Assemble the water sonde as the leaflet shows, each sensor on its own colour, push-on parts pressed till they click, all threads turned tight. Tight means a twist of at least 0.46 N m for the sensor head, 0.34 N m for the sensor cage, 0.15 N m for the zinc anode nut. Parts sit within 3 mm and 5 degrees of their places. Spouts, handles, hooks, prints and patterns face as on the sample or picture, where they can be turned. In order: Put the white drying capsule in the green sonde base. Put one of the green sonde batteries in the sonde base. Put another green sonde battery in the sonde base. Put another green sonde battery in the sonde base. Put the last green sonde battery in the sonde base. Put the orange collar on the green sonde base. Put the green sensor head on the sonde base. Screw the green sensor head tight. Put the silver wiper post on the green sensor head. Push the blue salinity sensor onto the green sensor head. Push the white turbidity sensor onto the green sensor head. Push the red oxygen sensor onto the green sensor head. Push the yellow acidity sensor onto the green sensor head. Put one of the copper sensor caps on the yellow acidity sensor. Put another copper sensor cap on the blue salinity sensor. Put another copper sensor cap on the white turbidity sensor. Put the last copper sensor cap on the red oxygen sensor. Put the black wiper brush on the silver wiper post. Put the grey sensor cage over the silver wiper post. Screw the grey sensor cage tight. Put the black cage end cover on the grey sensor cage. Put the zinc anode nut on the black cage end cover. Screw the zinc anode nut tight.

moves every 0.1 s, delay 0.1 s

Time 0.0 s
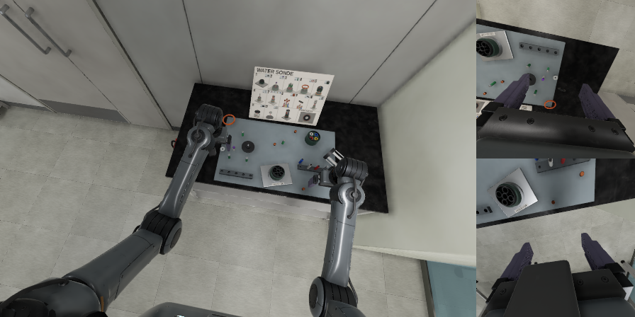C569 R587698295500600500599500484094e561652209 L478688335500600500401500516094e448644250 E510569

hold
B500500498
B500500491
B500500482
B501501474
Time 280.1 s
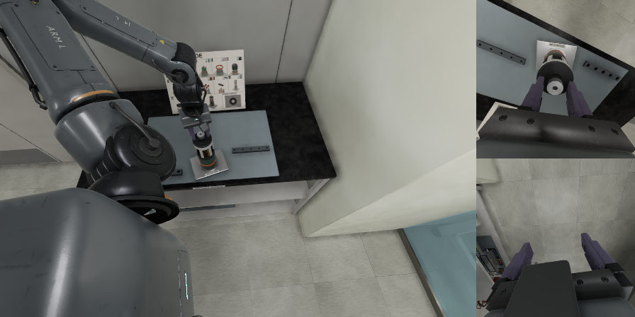C560 R589701175500600500521500402094e499654167 L464652360500600500405500469043e412531345 E578560

L500500500500456500500
L500500500500449500500
L500500500500449500500e495507500
L501500500500449500500
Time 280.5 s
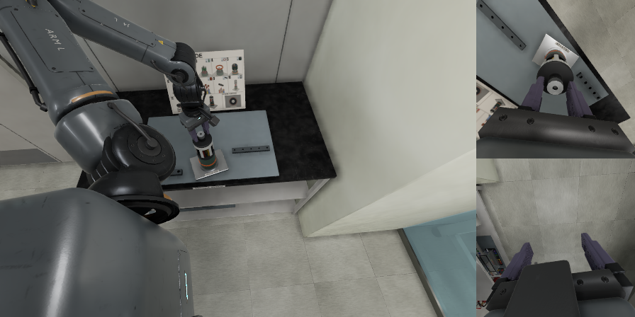C560 R589701175500600500521500402094e499654167 L464652360500600500434500425043e410533345 E578560

L501500500500449500500
L500500500500448500500e495506499
L500500500500448500500
L500500500500448500500
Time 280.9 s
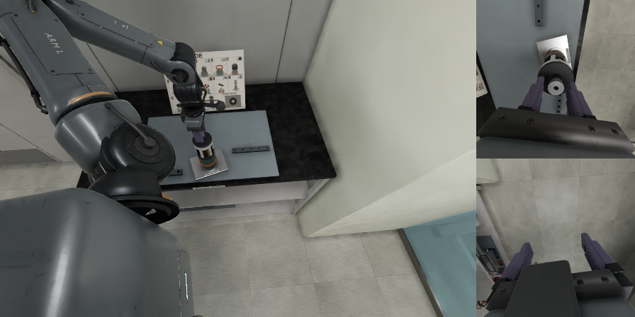C560 R589701175500600500521500402094e499654167 L464652360500600500507500400043e408536345 E578560

L500500500500449500500e496506500
L500500500500449500500
L500500500500448500500
L500500500500448500500e496507500
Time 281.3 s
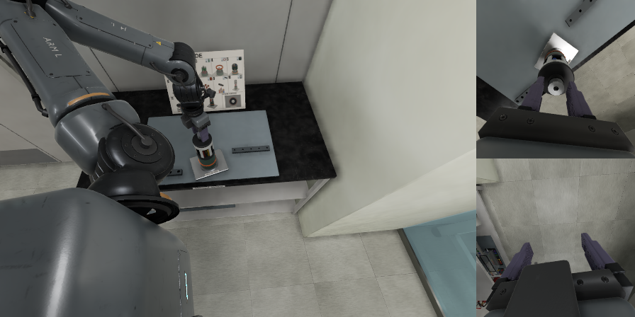C560 R589701175500600500521500402094e499654167 L464652360500600500576500435043e406538345 E578560

L500500500500449500500
L500500500500449500500
L500500500500449500500
L500500500500448500500e496506500
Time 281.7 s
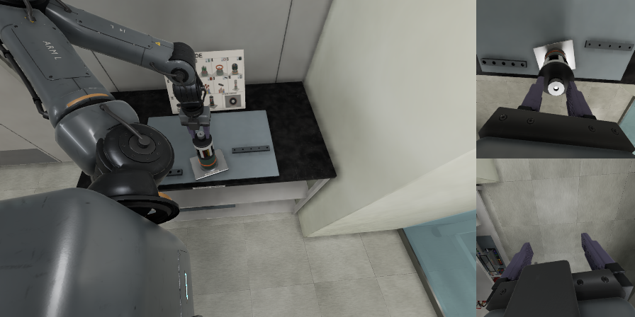C560 R589701175500600500521500402094e499654167 L464652360500600500600500508043e405540345 E578560

L500500500500448500500
L500500500500449500500
L499500500500449500500e498507500
L500499500500448500500
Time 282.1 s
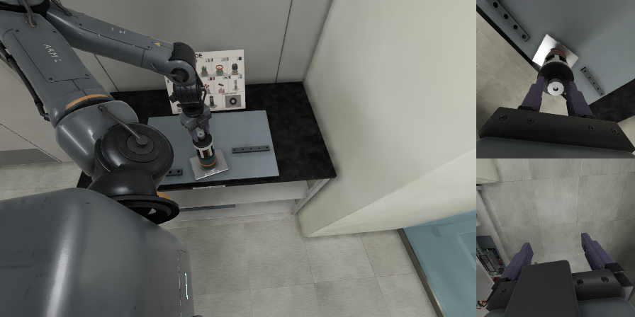C560 R589701175500600500521500402094e499654167 L464652360500600501565500576043e404543345 E578560

L500499500500448500500
L500500500500449500500
L500500500500449500500e498507501
L500500500499448500500
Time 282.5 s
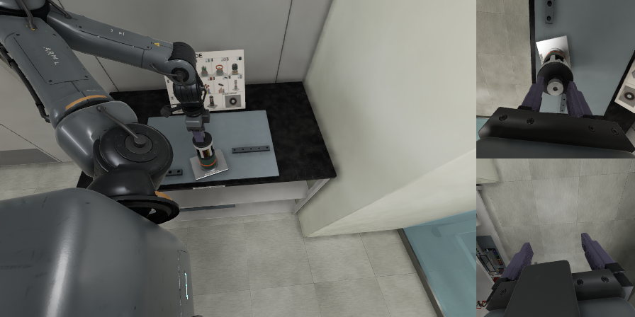C560 R589701175500600500521500402094e499654167 L464652360499600501481499598043e402546345 E578560

L500500500500449500500
L500500500500449500500e498506500
L501500500500450500500
L500500500500460500500
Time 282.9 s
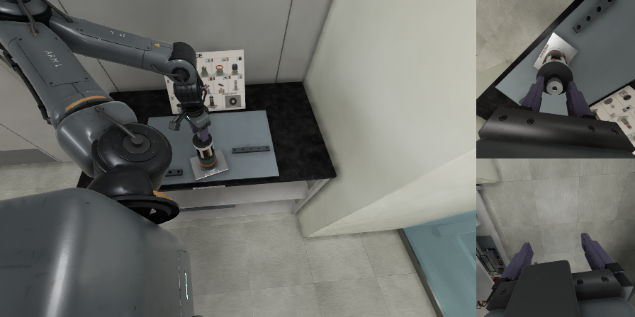C560 R589701175500600500521500402094e499654167 L464652360499600500423499564043e402547345 E578560

L500500500500472500460
L500500500500484500460
L500500500500493500460
L500500500500497500460
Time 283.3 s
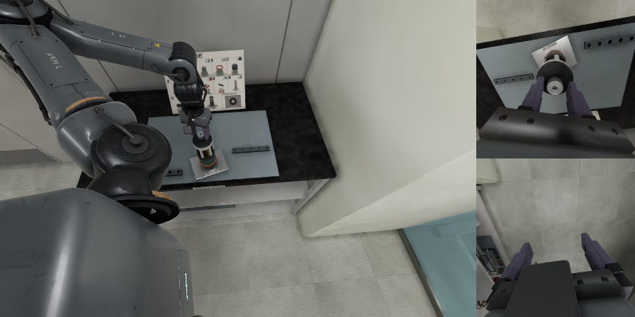C560 R589701175500600500521500402094e499654167 L464652360499600500402499522035e402548345 E578560

L499500500500499500472
hold
hold
hold
L499500500500522500500e499501499
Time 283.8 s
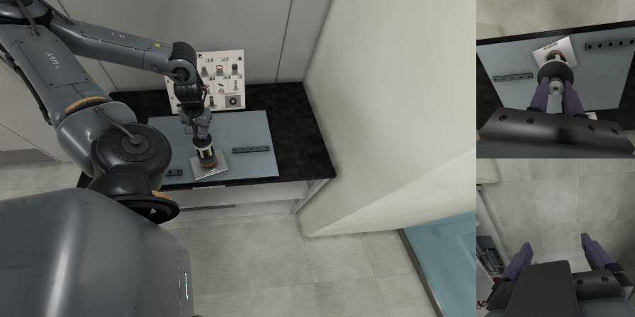C560 R589701175500600500521500402094e499654167 L464652360499600500402500520027e402548345 E578560

L499500500500544500500
L499500500500551500500
L499500500500552500500e502496500
L499500500500552500500
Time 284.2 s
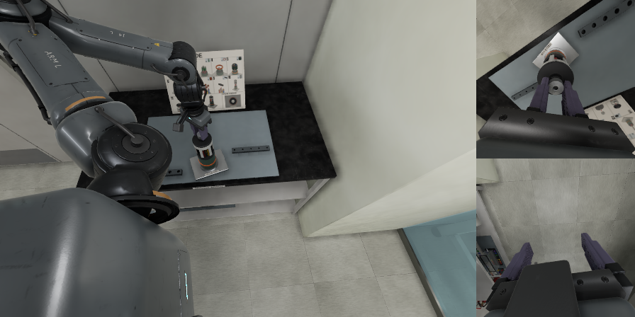C560 R589701175500600500521500402094e499654167 L464651360500600500425500566027e402547345 E578560

L499500500500552500500
L499500500500552500500e503497500
L499500500500552500500
L499500500500552500500
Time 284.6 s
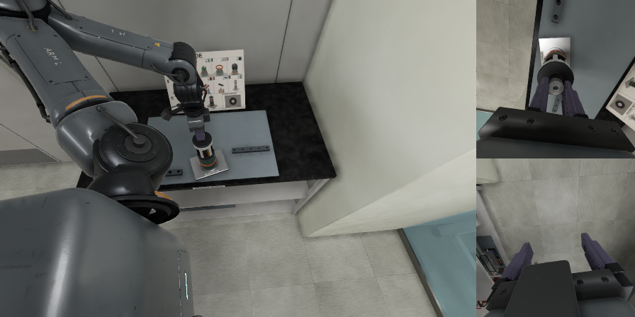C560 R589701175500600500521500402094e499654167 L465652360500600500495500600027e403545345 E578560

L499500500500551500500e501495499
L499500500500551500500
L499500500500552500500
L499500500500551500500e503497500
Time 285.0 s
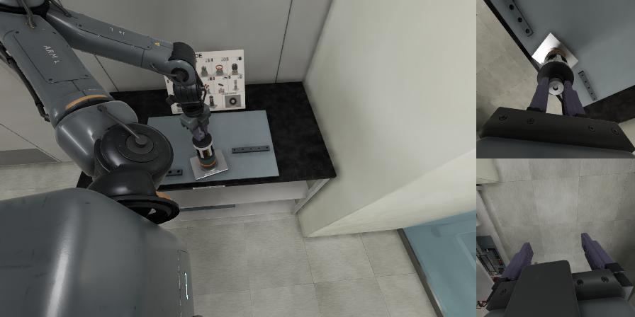C560 R589701175500600500521500402094e499654167 L464652360500600500568500574027e404543345 E578560

L499500500500551500500
L499500501500552500500
L499500501500551500500e503495500
L499500500501551500500
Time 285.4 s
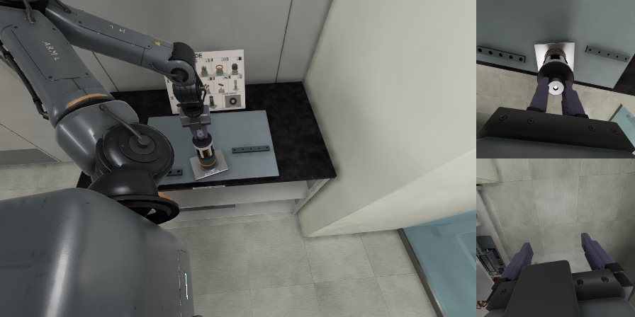C560 R589701175500600500521500402094e499654167 L464652360500600500600500504027e405540345 E578560

L499500500501552500500
L499500500500552500500e503496500
L499500500500551500500
L499500500500551500500
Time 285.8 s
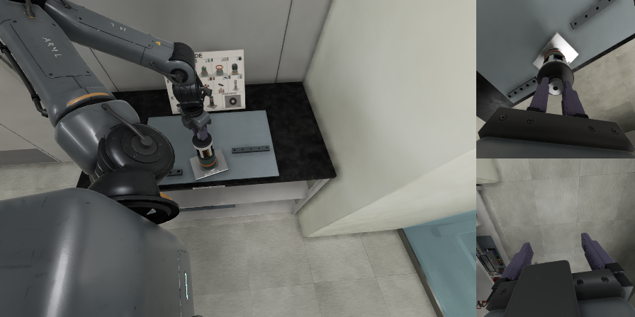C560 R589701175500600500521500402094e499654167 L464652360501600500573499431027e406538345 E578560

L499501500500552500500e504496501
L499501500500552500500
L499501500500552500500
L499500500500551500500e504496500
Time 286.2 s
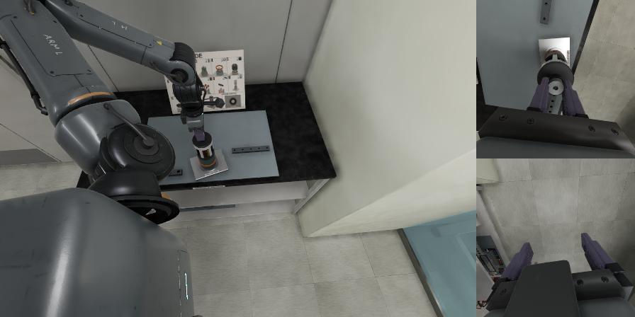C560 R589701175500600500521500402094e499654167 L464652360501600499502499400027e408536345 E578560

L499500500500551500500
L499500500500551500500
L499500500500550500500
L499501500500540500500e503497501
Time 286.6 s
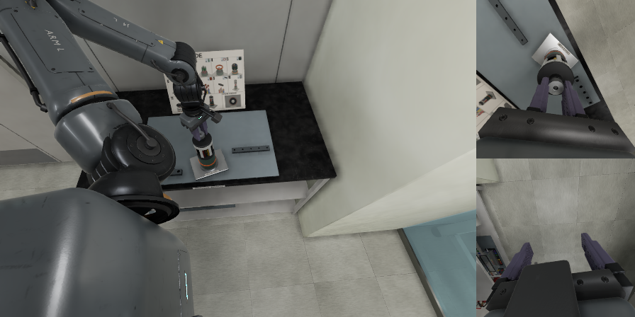C560 R589701175500600500521500402094e499654167 L464652360500600499431499428027e410533345 E578560

L499501500500528500516
L499500500500517500500
L499500500500508500500
hold
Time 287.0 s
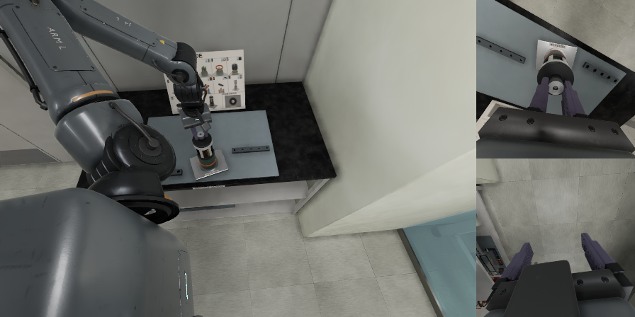C560 R589701175500600500521500402094e499654167 L464652360500600499405499468027e412532346 E578560

hold
hold
L499500500500496500500
L499500500500478500500
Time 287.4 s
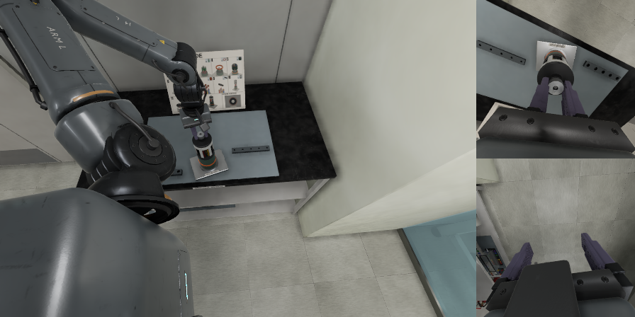C560 R589701175500600500521500402094e499654167 L464652360500600499405499469029e412532346 E578560

L501500500500458500500e495507500
L501501500500450500500
L500501500500449500500
L500500500500448500500
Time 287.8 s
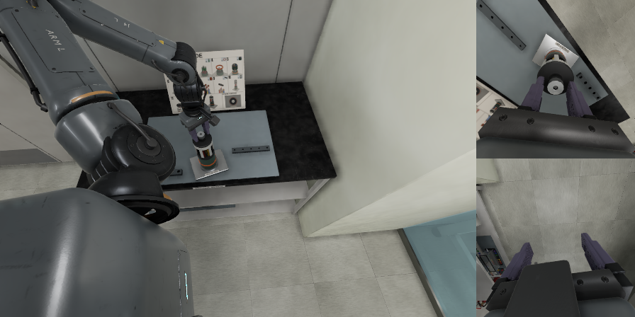C560 R589701175500600500521500402094e499654167 L464652360500600499434499425043e410534345 E578560

L500499500500448500500e494506499
L500500500500449500500
L500500500500449500500
L501500500500449500500e495506499
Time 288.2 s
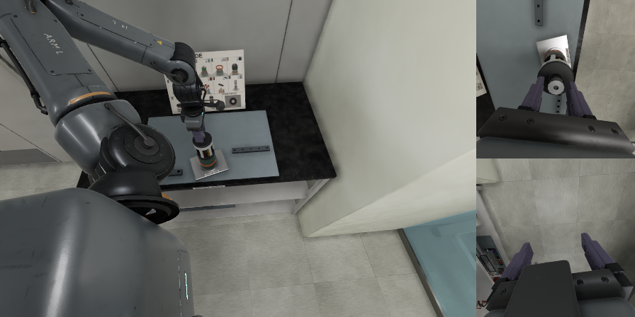C560 R589701175500600500521500402094e499654167 L464652360500600499507499400043e408536345 E578560

L501500500500449500500
L500500500500448500500
L500500500500448500500e496506500
L500500500500449500500
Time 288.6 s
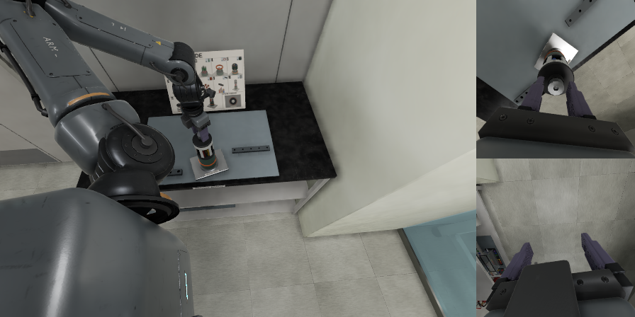C560 R589701175500600500521500402094e499654167 L464652360501600500576499435043e406538345 E578560

L500500500500449500500
L499500500500449501500e498506501
L500500500500448500500
L500500500500448500500
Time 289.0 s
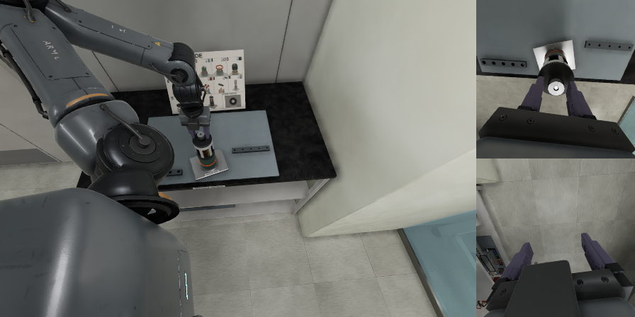C560 R589701175500600500521500402094e499654167 L464652360500600500600500508043e405541345 E578560

L500500500500449500500e498507501
L500500500500449500500
L500500500500448500500
L500500500500448500500e497504500
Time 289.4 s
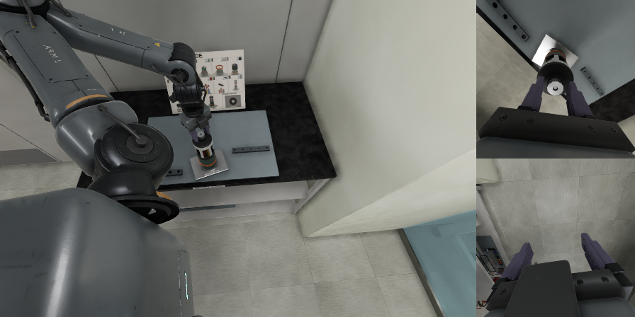C560 R589701175500600500521500402094e499654167 L464652360500600501564499576043e404543345 E578560

L500500500500449500500
L499500500499449500500e498506500
L500500500499448500500
L500500500500448500500
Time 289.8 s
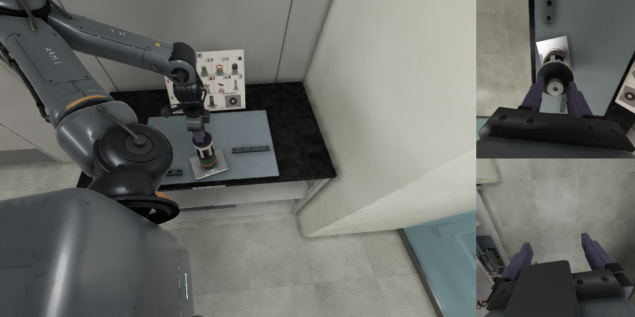C560 R589701175500600500521500402094e499654167 L464652360500600500481500598043e403545345 E578560

L500500500500449500500e497506500
L500500500500449500500
L501500500500451500500
L500500500500460500500
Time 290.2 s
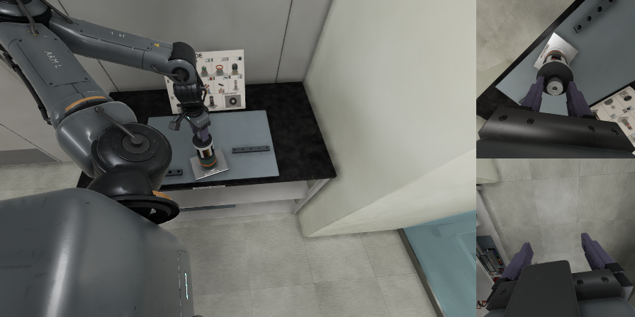C560 R589701175500600500521500402094e499654167 L464652360500600500423500563043e402547345 E578560

L500500500500472500460e498505500
L500500500500484500460
L500500499500492500460
hold
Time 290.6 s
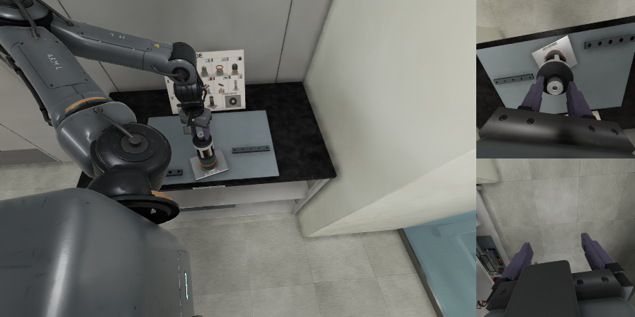C560 R589701175500600500521500402094e499654167 L464652360499600500403500523043e401549345 E578560

L500500500
L500500500500500500465
L499500501
hold
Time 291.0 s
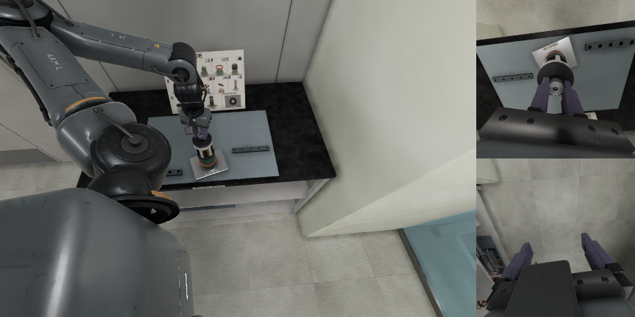C560 R589701175500600500521500402094e499654167 L464652360500600500402500520026e401549345 E578560

hold
L499500501500521500500
L499500501500542500500
L499501501500549500500e502497500
L499501501500549500500
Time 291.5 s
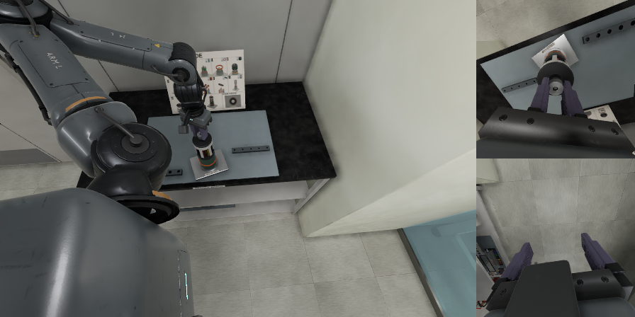C560 R589701175500600500521500402094e499654167 L464652360500600500413500549026e402548345 E578560

L499501501500549500500
L500501501500550500500e502496501
L500501501500550500500
L500502500500550500500
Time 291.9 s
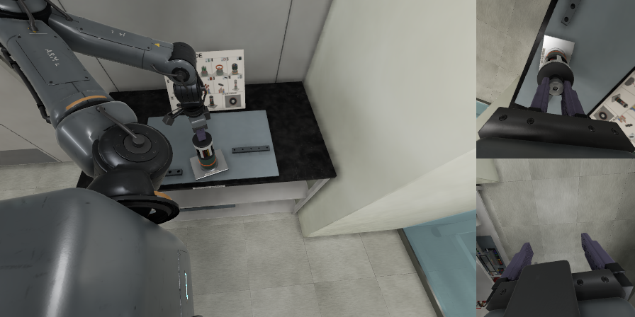C560 R589701175500600500521500402094e499654167 L464652360500600500479500598026e403545345 E578560

L500502500500549500500e502497500
L500502500500549500500
L500502500500549500500
L500502500500550500500e502496501
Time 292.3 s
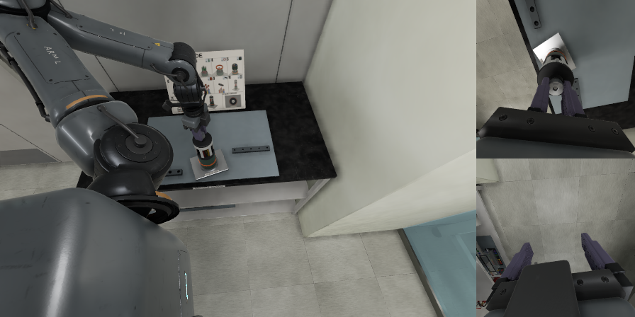C560 R589701175500600500521500402094e499654167 L464652360500600500543500591026e404543345 E578560

L500503500501550500500
L500503500500549500500
L500503500500549500500e501496500
L500503500501548500500
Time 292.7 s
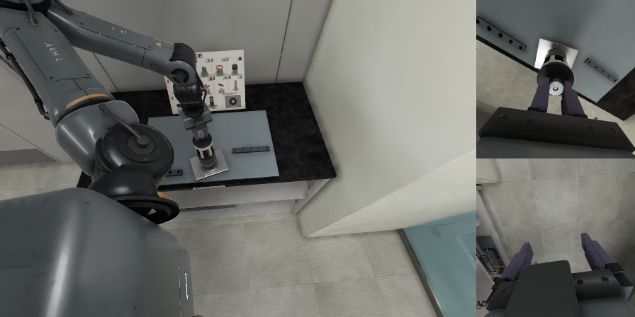C560 R589701175500600500521500402094e499654167 L464652360500600500593500537026e405541345 E578560

L499503500500540500500
L499503499500530500500
L499503499500517500500
hold
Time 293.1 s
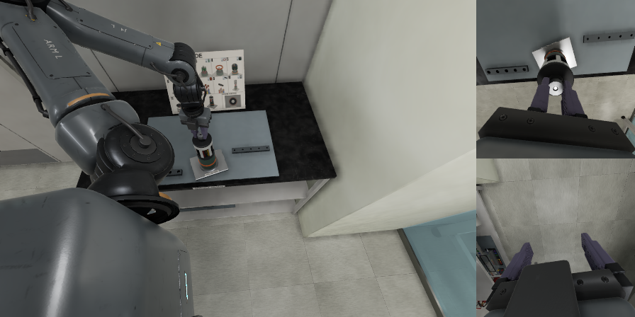C560 R589701175500600500521500402094e499654167 L464652360500600500597500476026e406539345 E578560

hold
L499503500500520500504e499502501
L499503499500536500500
L499503499500526500500
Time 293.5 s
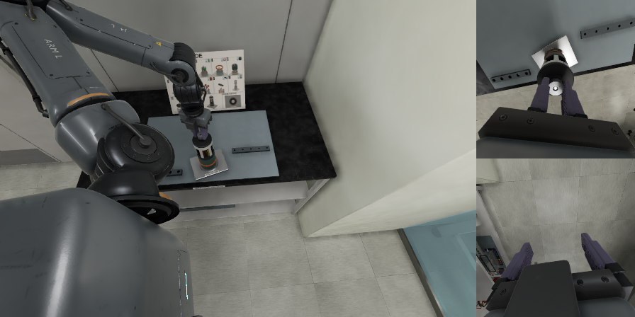C560 R589701175500600500521500402094e499654167 L465652360501600500593499462026e406539345 E578560

hold
L499503500500502500500
hold
hold
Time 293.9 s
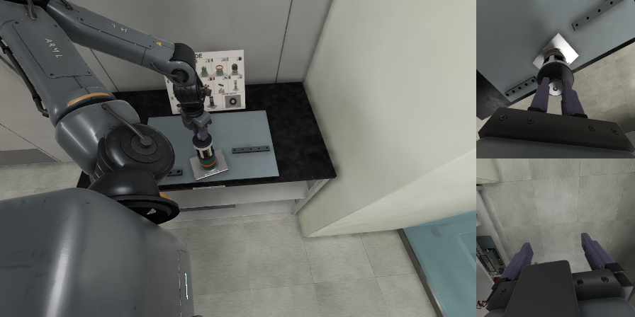C560 R589701175500600500521500402094e499654167 L465652360501600500581499442026e406539345 E578560

hold
L499503499500519500500
L499503499500535500500
L499503500500526500500
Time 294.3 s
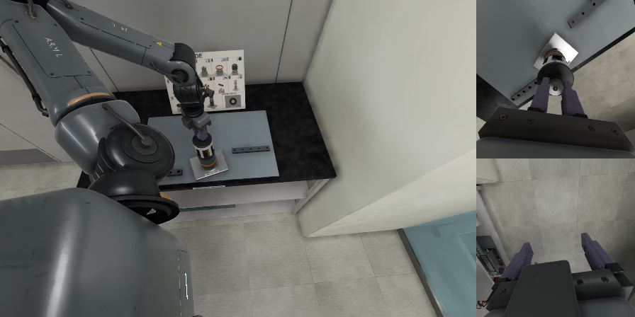C560 R589701175500600500521500402094e499654167 L465652360501600500569499428026e407538345 E578560

L499503500500510500500
hold
hold
L499503500500520500500e500502501
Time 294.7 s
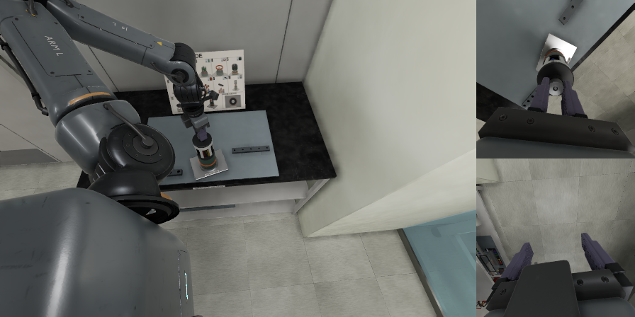C560 R589701175500600500521500402094e499654167 L465652360501600500557499418026e407537345 E578560

L499503500500536500500
L499503500500527500500
L498503500501511500504
hold
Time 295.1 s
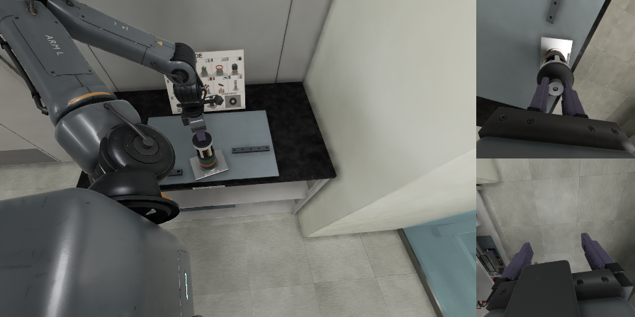C560 R589701175500600500521500402094e499654167 L465652360501600499527499404027e408537345 E578560

hold
hold
hold
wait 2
L498503500500514500500
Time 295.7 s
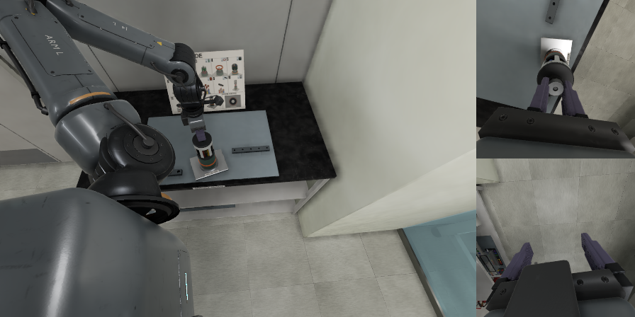C560 R589701175500600500521500402094e499654167 L465652360501600500526499403027e408537345 E578560

L498503500500524500500
L499503500500518501500
L499502500500508501504
hold
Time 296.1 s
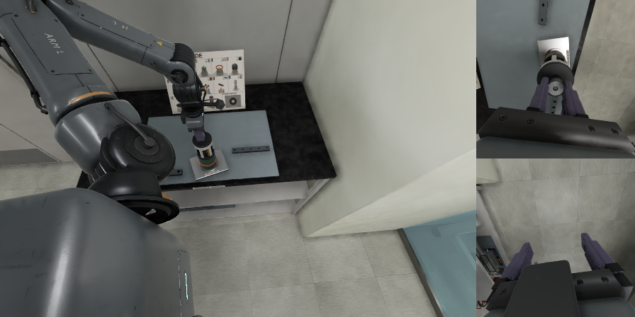C560 R589701175500600500521500402094e499654167 L464652360501600499505499400028e409536345 E578560

hold
hold
hold
hold
L499502500500516500490e500502501
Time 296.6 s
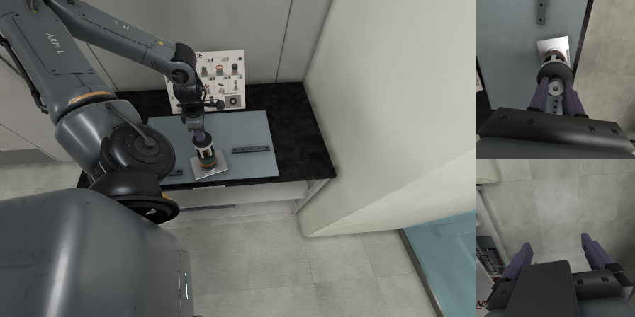C560 R589701175500600500521500402094e499654167 L464652360500600499503499400028e409536345 E578560

L499502500500529500500
L500502500500522500500
hold
hold
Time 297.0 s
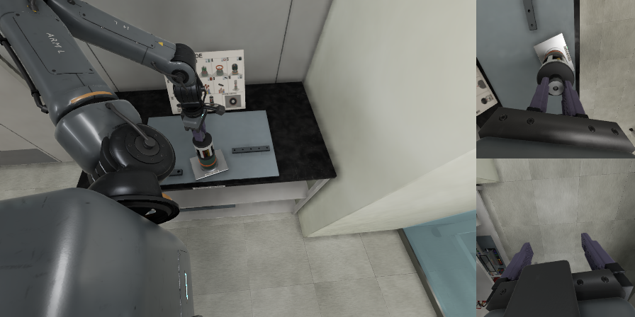C560 R589701175500600500521500402094e499654167 L464653360500600499477499403027e409536346 E578560

hold
hold
L500502500500509500500
L500502500500515500500
L500502500500511500500
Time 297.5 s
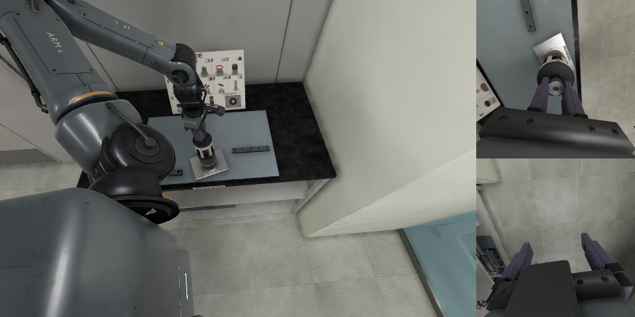C560 R589701175500600500521500402094e499654167 L464653360500600499471499404027e409535346 E578560

hold
hold
L500501500500509500500
L500501500500515500500
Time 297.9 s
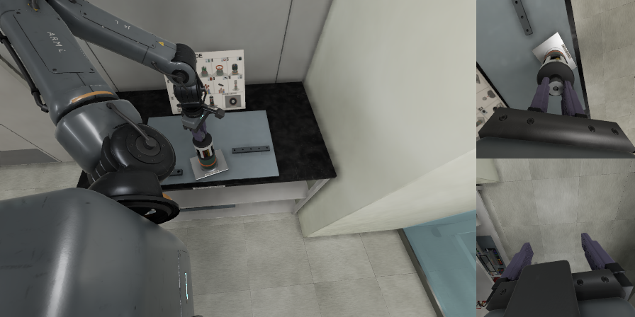C560 R589701175500600500521500402094e499654167 L464653360500600499462499407026e410535346 E578560

L500501500500512500500
hold
hold
L500501499500501500500
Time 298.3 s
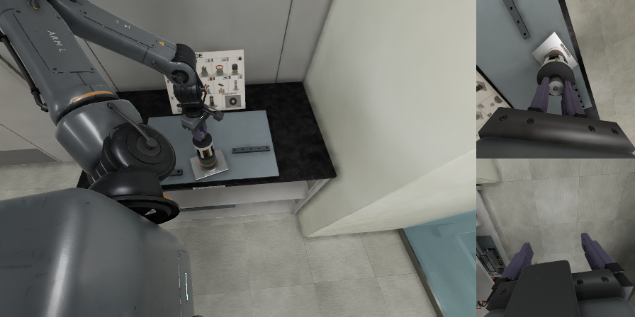C560 R589701175500600500521500402094e499654167 L464653360500600499451500413026e410534346 E578560

L500500499500499500522
hold
hold
hold
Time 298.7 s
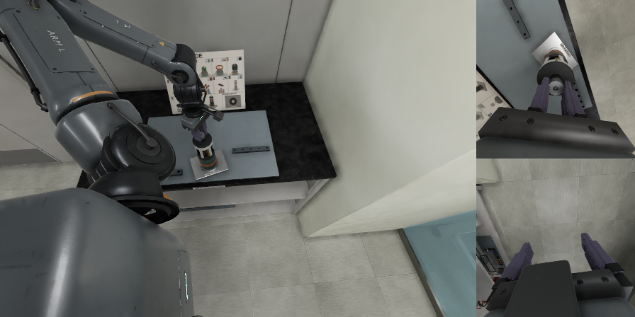C560 R589701175500600500521500402094e499654167 L464653360500600500451500413026e410534346 E578560

hold
hold
L500498501
L500489500
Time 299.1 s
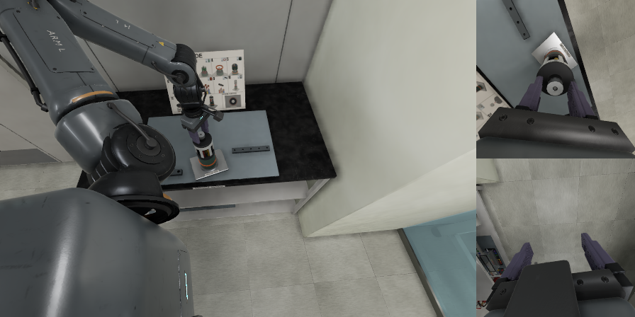C560 R589701175500600500521500402094e499654167 L464653360500600499451500413048e410534346 E578560

L501479500e493493489
L508471500e494493490
L517468499
L528472497
